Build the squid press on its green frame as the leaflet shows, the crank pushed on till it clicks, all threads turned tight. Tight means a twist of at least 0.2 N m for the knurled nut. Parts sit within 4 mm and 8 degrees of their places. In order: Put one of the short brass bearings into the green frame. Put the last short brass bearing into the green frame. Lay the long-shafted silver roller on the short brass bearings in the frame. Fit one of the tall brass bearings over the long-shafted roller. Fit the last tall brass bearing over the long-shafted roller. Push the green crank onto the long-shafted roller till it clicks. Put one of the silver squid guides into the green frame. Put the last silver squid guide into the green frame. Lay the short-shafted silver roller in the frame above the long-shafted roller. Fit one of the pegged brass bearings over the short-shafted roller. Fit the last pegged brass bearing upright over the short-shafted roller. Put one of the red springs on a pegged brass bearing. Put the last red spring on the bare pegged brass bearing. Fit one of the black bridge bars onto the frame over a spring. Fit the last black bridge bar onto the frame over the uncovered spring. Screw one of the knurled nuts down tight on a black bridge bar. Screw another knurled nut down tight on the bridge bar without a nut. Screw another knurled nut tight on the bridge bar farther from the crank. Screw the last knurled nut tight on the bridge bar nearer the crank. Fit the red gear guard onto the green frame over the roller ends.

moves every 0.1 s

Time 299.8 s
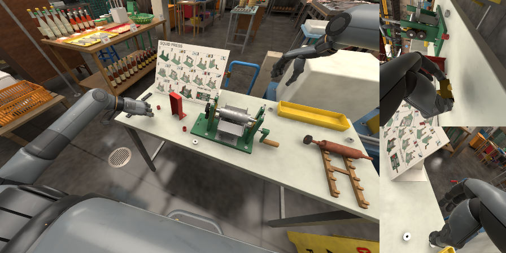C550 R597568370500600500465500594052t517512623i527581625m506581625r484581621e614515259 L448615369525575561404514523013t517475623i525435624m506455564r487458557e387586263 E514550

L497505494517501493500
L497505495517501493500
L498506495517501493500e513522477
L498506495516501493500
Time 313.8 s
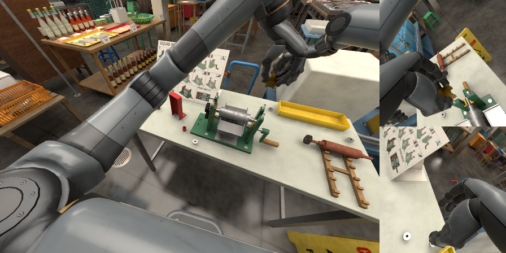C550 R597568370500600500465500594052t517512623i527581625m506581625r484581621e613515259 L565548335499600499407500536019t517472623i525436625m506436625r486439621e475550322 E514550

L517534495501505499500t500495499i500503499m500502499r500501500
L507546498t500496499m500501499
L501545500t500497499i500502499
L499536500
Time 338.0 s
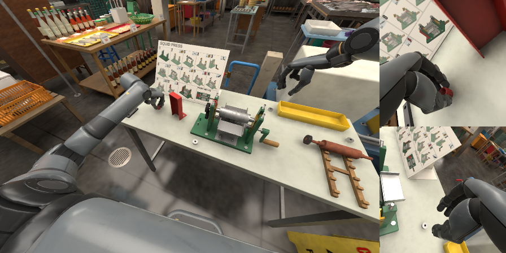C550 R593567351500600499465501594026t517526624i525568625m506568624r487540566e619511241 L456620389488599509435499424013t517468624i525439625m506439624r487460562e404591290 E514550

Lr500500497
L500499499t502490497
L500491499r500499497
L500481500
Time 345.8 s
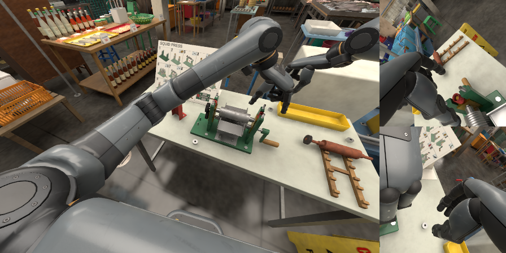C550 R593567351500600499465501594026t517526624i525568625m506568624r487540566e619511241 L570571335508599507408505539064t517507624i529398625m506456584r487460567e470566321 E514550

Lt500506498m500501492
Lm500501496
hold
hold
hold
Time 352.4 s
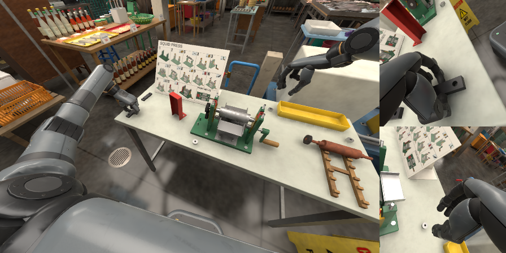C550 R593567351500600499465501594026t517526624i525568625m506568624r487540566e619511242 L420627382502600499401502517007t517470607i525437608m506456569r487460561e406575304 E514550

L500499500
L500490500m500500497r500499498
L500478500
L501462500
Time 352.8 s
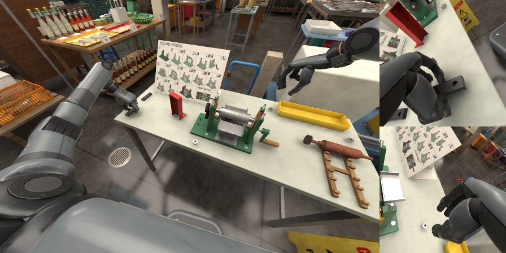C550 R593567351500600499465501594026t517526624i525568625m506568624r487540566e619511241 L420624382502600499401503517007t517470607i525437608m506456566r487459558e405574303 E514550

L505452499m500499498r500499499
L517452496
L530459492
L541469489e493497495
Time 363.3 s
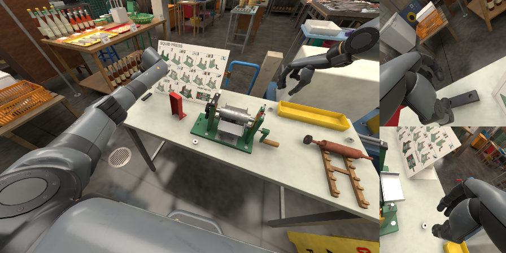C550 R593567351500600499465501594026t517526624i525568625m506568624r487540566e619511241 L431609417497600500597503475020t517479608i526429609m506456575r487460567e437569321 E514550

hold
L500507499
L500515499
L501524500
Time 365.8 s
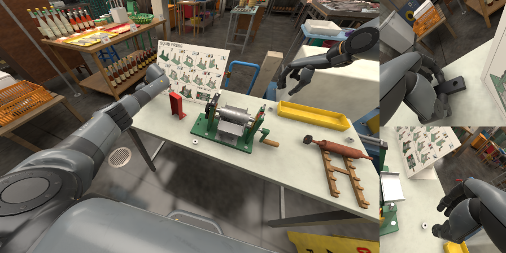C550 R593567351500600499465501594026t517526624i525568625m506568624r487540566e619511241 L432626416497600500597503475007t517470607i525437609m506456566r487460559e440574320 E514550

L500478500
L500462500i499509496m500499498r500499498
L500451499
L505447496501501500500
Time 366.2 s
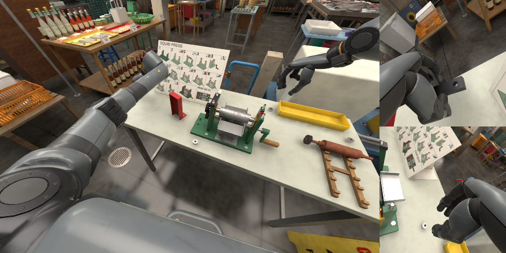C550 R593567351500600499465501594026t517526624i525568625m506568624r487540566e619511241 L432612416497600501597503475007t517470607i525437609m506455564r487459557e437570321 E514550

L510451493500503500500m500500499r500498499
L516464490500509500500
L521477488499516500500e479501493
L524486485499519500500e477504491
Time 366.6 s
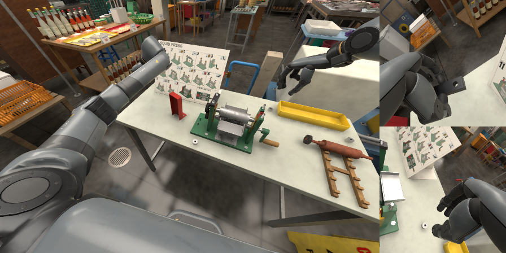C550 R593567351500600499465501594026t517526624i525568625m506568624r487540566e619511241 L438596412497600501593503463007t517470607i525438609m506455563r486457556e430568319 E514550

L528489483500519500500
L530492482500519500500
L530492482499519500500
L530492482499519499500
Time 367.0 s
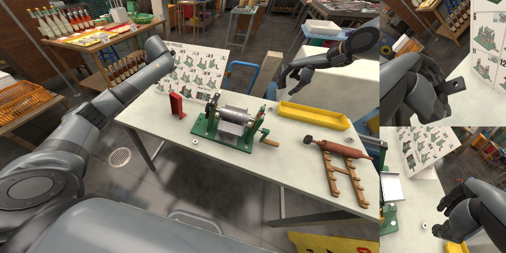C550 R593567351500600499465501594026t517526624i525568625m506568624r487540566e619511241 L451592405497600502578504438007t517470607i525438609m506455563r486457556e423571316 E514550

L530491482500519499500
L529491482500519500500
L530491482499519500500e494499497
L531491483499519500500e495498498
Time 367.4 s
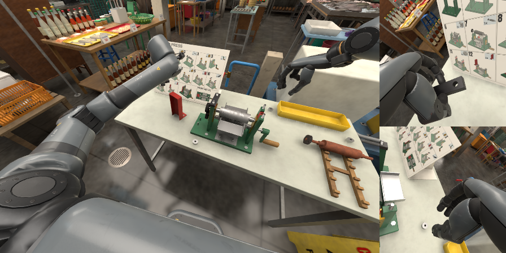C550 R593567351500600499465501594026t517526624i525568625m506568624r487540566e619511241 L464589398498600503558503418007t517470607i525438609m506455563r486457556e420573314 E514550

L530491483500519500500
L530492482500519500500
L529491483500519499500
L530491482499519499500
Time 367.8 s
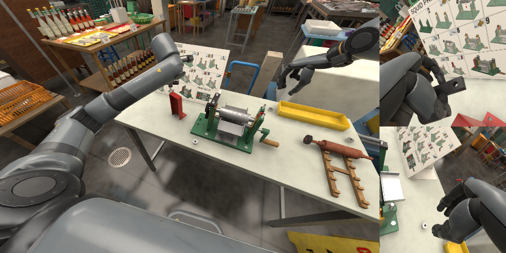C550 R593567351500600499465501594026t517526624i525568625m506568624r487540566e619511241 L477585390499600503532504405007t517470607i525438609m506455563r486457556e419573313 E514550

L530491482500519500500
L530491482500519500500
L530491483500519500500
L530491483500519500500e504496503
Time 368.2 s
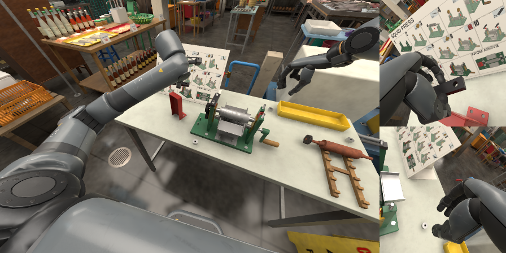C550 R593567351500600499465501594026t517526624i525568625m506568624r487540566e619511241 L491581382499600504500504400007t517470607i525438609m506455563r486457556e420573314 E514550

L529491482500519500500
L530490482499519499500
L530491482499519499500
L530491483500519500500
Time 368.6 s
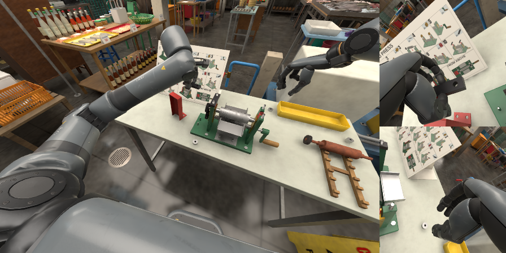C550 R593568351500600499465501594026t517526624i525568625m506568624r487540566e619511241 L504578374500600503472503404007t517470607i525438609m506455563r486457556e423572315 E514550

L529491483500518500500
L529491483500519499500
L529491482500519499500
L530491482500519500500
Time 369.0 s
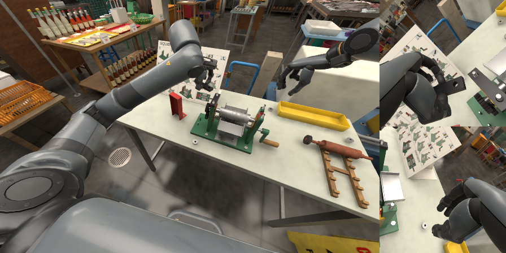C550 R593568351500600499465501594026t517526624i525568625m506568624r487540566e619511241 L517574367501600503446503416007t517470607i525438609m506455563r486457556e428571318 E514550

L530491483500519500500
L530491483500519500500
L529491482500518500500
L529491482500518500500
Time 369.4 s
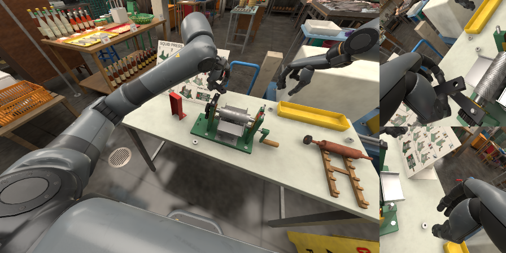C550 R593568351500600499465501594026t517526624i525568625m506568624r487540566e619511241 L530570359501600503425503434007t517470607i525438609m506455563r486457556e435569320 E514550

L530491483500519499500
L530491483500519499500
L529491483500519500500
L529490483500519500500
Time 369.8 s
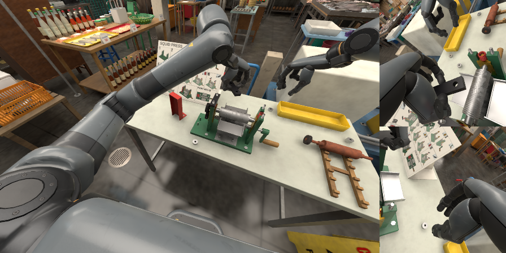C550 R593568351500600499465501594026t517526624i525568625m506568624r487540566e619511241 L542567353502600502411503455007t517470607i525438609m506455563r486457556e444567323 E514550

L529491483500519500500
L530491482500519500500
L530491482500518500500
L530491482500519499500
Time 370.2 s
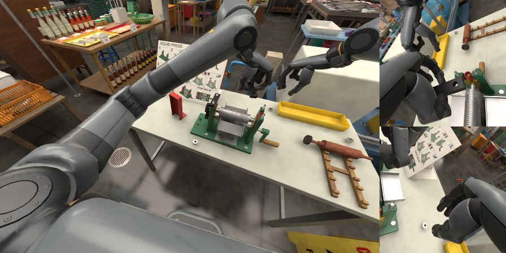C550 R593568351500600499465501594026t517526624i525568625m506568624r487540566e619511241 L557563344502600501401502486007t517470607i525438609m506455563r486457556e455563324 E514550

L528492483500519499500
L526496485500519500500t502491497i499509495
L523502487500517500500
L518517489500512500500
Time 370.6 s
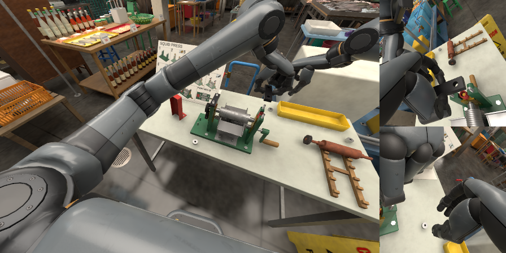C550 R593568351500600499465501594026t517526624i525568625m506568624r487540566e619511241 L568563338503600501401502512007t517470608i525438609m506455563r486457556e467559323 E514550

L514530492500506499500
L507531496
L502524498500501500500
L500512499
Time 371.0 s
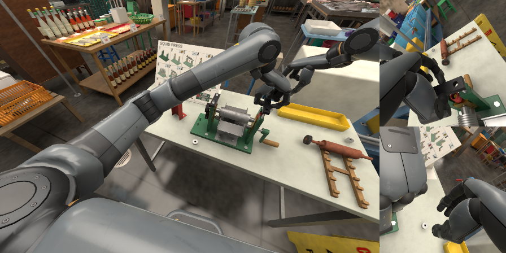C550 R593568351500600499465501594026t517526624i525568625m506568624r487540566e619511241 L570575336503600500401502516007t517470608i525438609m506455563r486457556e468565322 E514550

hold
hold
hold
L499503501499499500500
L500507501498498500500
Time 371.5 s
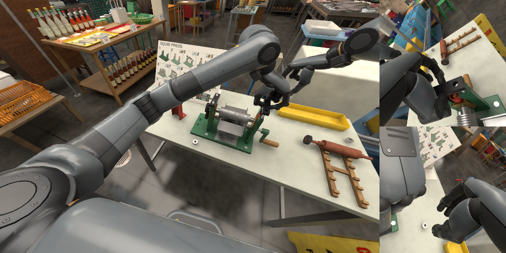C550 R593568351500600499465501594026t517526624i525568625m506568624r487540566e619511241 L570576336503600500401503516007t517470608i525438609m506455563r486457556e468566322 E514550

L500508501
L500506500
hold
L500501499
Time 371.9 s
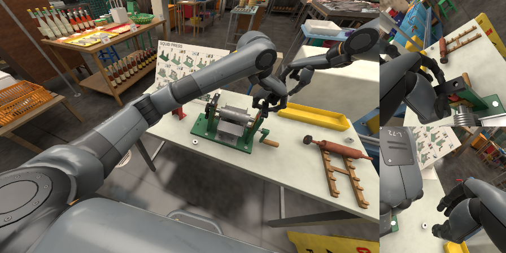C550 R593568351500600499465501594026t517526624i525568625m506568624r487540566e619511241 L571579336503600499401503515007t517470608i525438609m506455563r486457556e467567321 E514550

hold
hold
L500504500
L500508500
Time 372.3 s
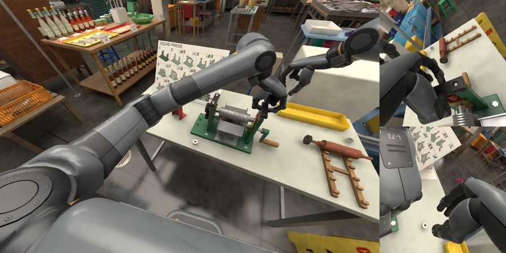C550 R593568351500600499465501594026t517526624i525568625m506568624r487540566e619511241 L571579336503600499401503515007t517470608i525438609m506455563r486457556e467568321 E514550

L499509500
L499507499
L500504499
L500501500
hold
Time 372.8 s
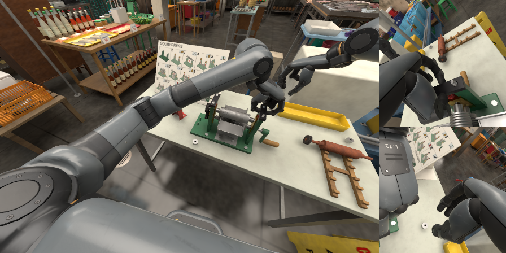C550 R593567351500600499465501594026t517526624i525568625m506568624r487540566e619511242 L571583336503600499401503515007t517470608i525438609m506455563r486457556e467569321 E514550

hold
L500501500t501496499i499505498
Lt499500500i500501500
Lt500501500i500499500
Lt500502500i500498500
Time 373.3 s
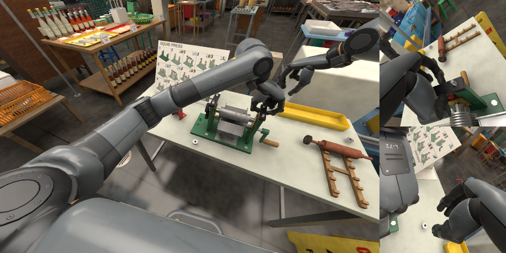C550 R593568351500600499465501594026t517526624i525568625m506568624r487540566e619511242 L571583336503600499401503515008t516471608i525437609m506455563r486457556e467569321 E514550

Lt500502500i500497500
Lt500503501i500497500
Lt501505500i501495500m500501504r500502504
Lt501503500m500500506r500503506
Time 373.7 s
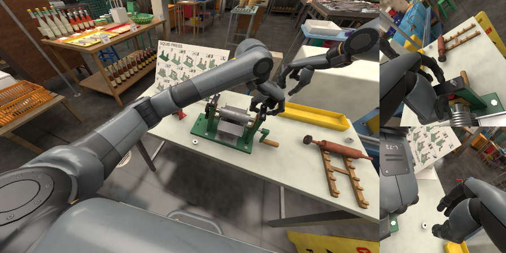C550 R593568351500600499465501594026t517526624i525568625m506568624r487540566e619511241 L571583336502600499401503515013t516474608i526434609m506455563r486457556e467569321 E514550

Lm500500506r500502507
Lm500500506r500501506
R500504502500498500500t500494500i501505500m500505500 L499494500m500500505r500500504
R501513507500495500500i501506500m500506500 L499485500m500501504r500500503
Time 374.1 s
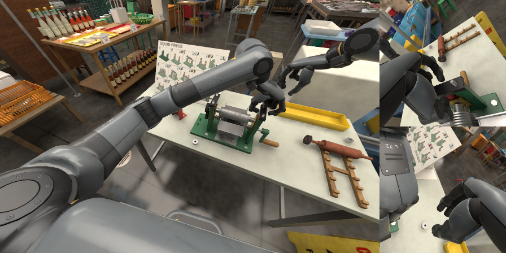C550 R593568351500600499464501593028t517524624i526569625m506569624r487540566e619511242 L570582336503600499401503515017t517477608i526430609m506456572r487460565e467569321 E514550

R503525513500490500500 L492476501
R505537519500486500500e496513528 L480470502m500500501e487487506
R505544522500483500500e495519534 L466474503
R504547524500482500500e495527538 L454484503
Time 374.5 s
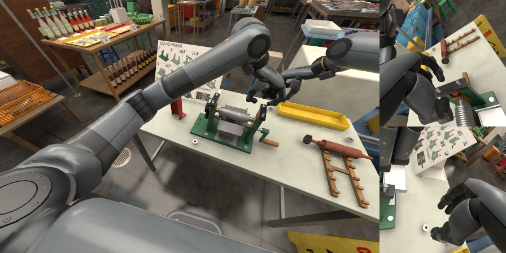C550 R594582359500600499446501584038t517520624i526574625m506574624r487540566e617516253 L562571337503600499401503514017t517477608i526430609m506456574r487460567e461565323 E514550

R504546524500482500500e493532538 L448494503500500501500
R505544522500482500500e490535537 L447498503
R505538518501485500500e490534532 L447498503
R504528513501489500500e490525523 L446498503499500501500
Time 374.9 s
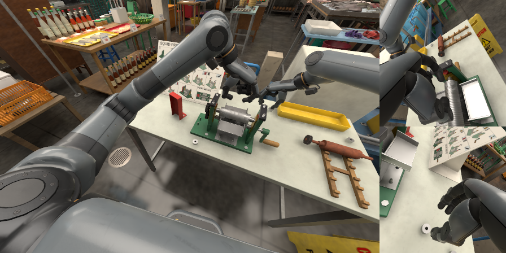C550 R596601368500600499427501568038t517520624i526574625m506574624r487540566e614531269 L540569338503600500401503514017t517477608i526430609m506456575r487460567e443569322 E514550

R502515508501494500500 L446499502
R500505503 L446498502500500502500
R501501500 L445498503
R501499500500500500500 L446498503
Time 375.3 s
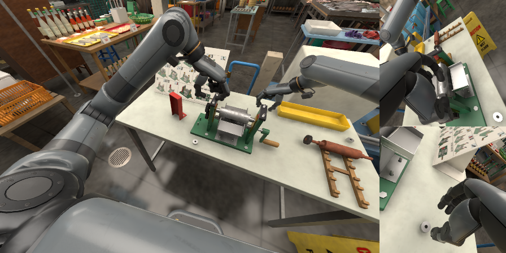C550 R597605370500600499423500564038t517520624i526574625m506574624r487540566e612535272 L517568340501600500401501514017t517477608i526430609m506456575r487460567e426571317 E514550

L448499503
R499500500 L450499503
L459499503
L470499502500500501500
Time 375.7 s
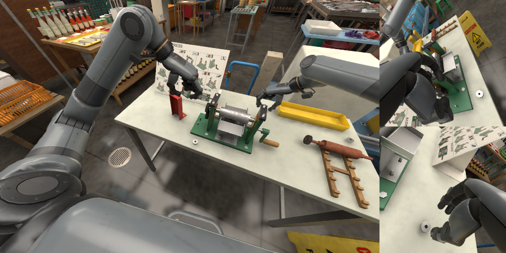C550 R597605370499600499423500564038t517520624i526574625m506574624r487540566e612535272 L496567341501600500401501514017t517477608i526430609m506456575r487460567e413573309 E514550

L482500501
R501500500 L493500500
L499500500499500501500
hold
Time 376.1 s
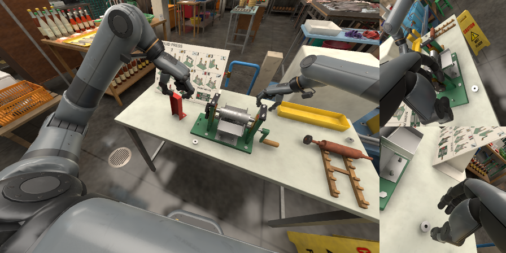C550 R597605370499600499423500564038t517520624i526574625m506574624r487540566e612535272 L492567341500600500401500514017t517477608i526430609m506456575r487460567e410573308 E514550

hold
R500507500
R500515500500499499500
R500524500
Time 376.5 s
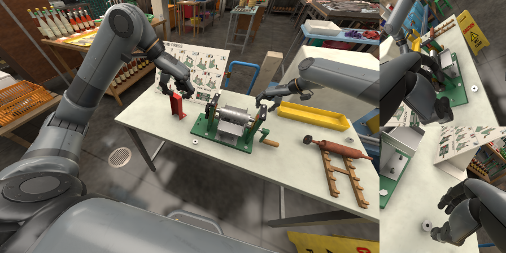C550 R597608370500600499423501563038t517520624i526574625m506574624r487540566e612537273 L492567341500600499401500514017t517477608i526430609m506456575r487460567e410573308 E514550

R500529500
R500527500
R500522500e497510505
R500516500e497506502 L499500500
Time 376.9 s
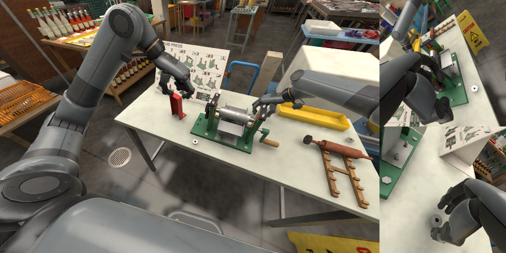C550 R597620370500600499422501563038t517520624i526574625m506574624r487540566e610542275 L492567341500600499401500514017t517477608i526430609m506456575r487460567e410573308 E514550

R499512500e498505501
R500507500e498502502
hold
hold
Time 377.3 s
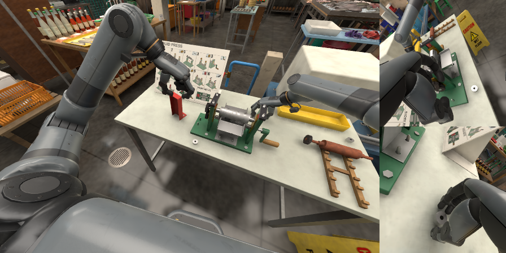C550 R597623371500600499423501563038t517520624i526574625m506574624r487540566e610543276 L491567341500600499401500514017t517477608i526430609m506456575r487460567e410573308 E514550

Rt500503500i500497500m500498500
Rt500509500i499491500m500492500
Rt500512500i499488500m500488500
Rt500502500i500497500m500498500
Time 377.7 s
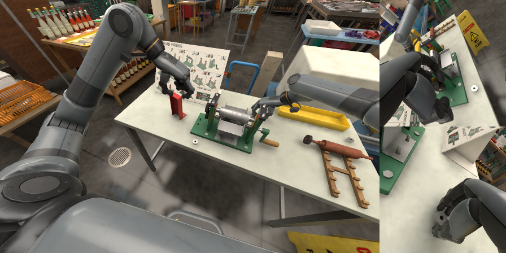C550 R597623370500600499423501563027t517525624i525569625m506569625r487540566e610543276 L491567341500600499401500514017t517477608i526430609m506456575r487460567e410573308 E514550

Rt500505499i500497499m500498499r500500499
Rt501511497i500495498m500497498r500500497
Rt502519494i499490497m500491497
Rt502516495m500493498r500500497
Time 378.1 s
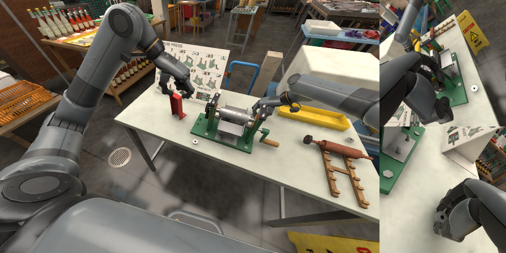C550 R597623370500600499423501563018t517531623i525566625m506564623r487540564e610543276 L491567341500600499401500514017t517477608i526430609m506456575r487460567e410573308 E514550

Ri499489497r500500497
Rt501509498i499492498m500497499r500500497
Rr500500497
Rr500500497
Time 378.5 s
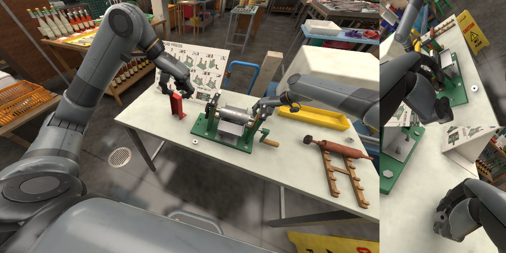C550 R597623370500600499423501563017t517531623i525565625m506563623r487540560e610543276 L491567341500600499401500514017t517477608i526430609m506456575r487460567e410573308 E514550

hold
R500498499
R499489499r500501499
R498477498
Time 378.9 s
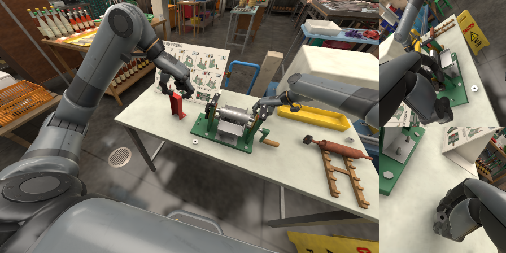C550 R597621370500600499423501563017t516531623i525565625m506563623r487541558e610542275 L491567341500600499401500514017t517477608i526430609m506456575r487460567e410573308 E514550

R493464492500498500500
R488455486500496500500t502510497r500501499
R484451480500494500500t502511497e510470479
R482452476500494500500t502513497i499491498m500496499r500501499e509470477
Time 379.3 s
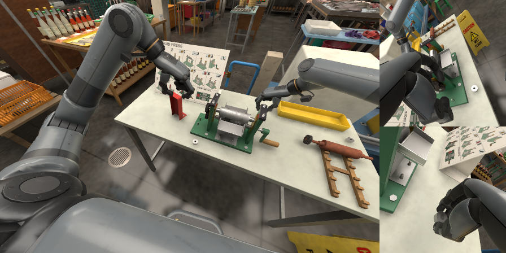C550 R592604365501600499419501559017t517531623i525565625m506563623r487542557e614532268 L491567341500600499401500514017t517477608i526430609m506456575r487460567e410573308 E514550

R480452475500493500500t502515495i499490497m500495498e508473477
R480453475499493500500m500494498e506478478
R480452476499493500500t502516495i499488497m500493498e504480480
R480453476499493501500e503482481
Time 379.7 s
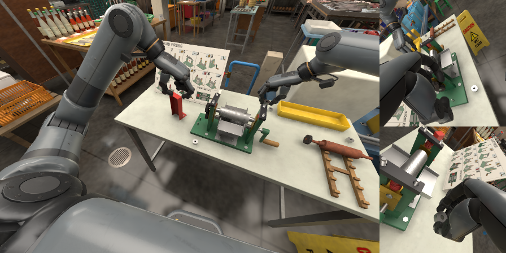C550 R584583354501600500414501551016t517531623i525565625m506563624r486543557e617521258 L491567341500600499401500514017t517477608i526430609m506456575r487460567e410573308 E514550

R480452475500493501500e502483482
R480456475500493500500e501485483
R481472476499493500500
R483491479499494501500
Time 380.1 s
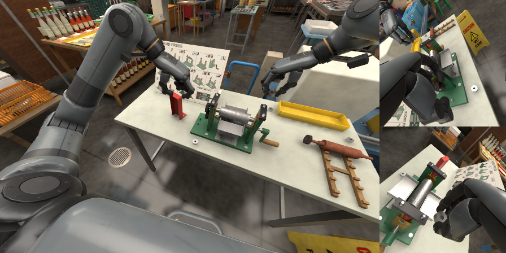C550 R576566344501600500409501542016t517531623i525565625m506563624r486543557e618515251 L491567341500600499401500514017t517477608i526430609m506456575r487460567e410573308 E514550

R490508488
R497517496499499500500t502514496i499490497m500495498
R500513500t502511497i499492497m500496498
hold
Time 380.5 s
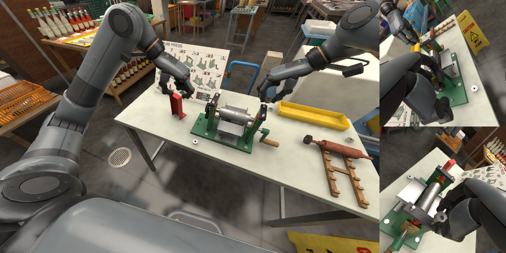C550 R573571340501600499408501539016t517531623i525565625m506563624r486543557e619516249 L491567341500600499401500514017t517477608i526430609m506456575r487460567e410573308 E514550

R500500500
hold
R500501499
R501505499501500501500
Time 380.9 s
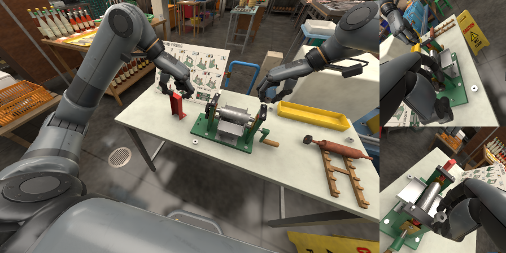C550 R573571340501600499408501539017t517530623i525565624m506563623r486543557e619517249 L491567341500600499401500514017t517477608i526430609m506456575r487460567e410573308 E514550

R501508499
R501509499
R500508500500503500500
R500505500500519500500e502494487
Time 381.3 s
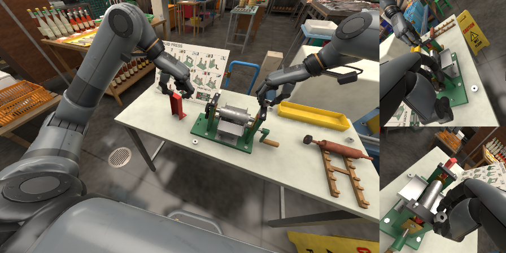C550 R573574340500600500409500541017t517530623i525565624m506563623r486543557e620518248 L491567341500600499401500514017t517477608i526430609m506456575r487460567e410573308 E514550

R500502500500537500500e501485475
R500501499500544500500t501513497i499491498
R500501499500542500500t501514496i499490498m500496499
R500501500500540500500t502517495i499489497m500494498
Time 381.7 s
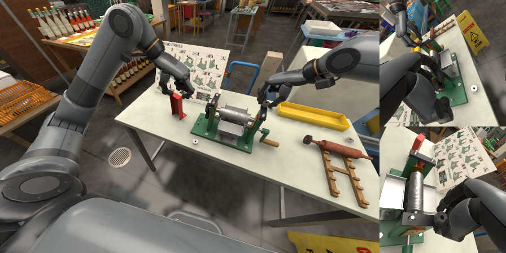C550 R573575340500600499446501584017t516531623i525565625m506563623r486543557e621513239 L492567341500600499401500514017t517477608i526430609m506456575r487460567e410573308 E514550

R500500500501541500500
R500500500501542500500e497493499
R500501500500543500500
R500501500500548500500
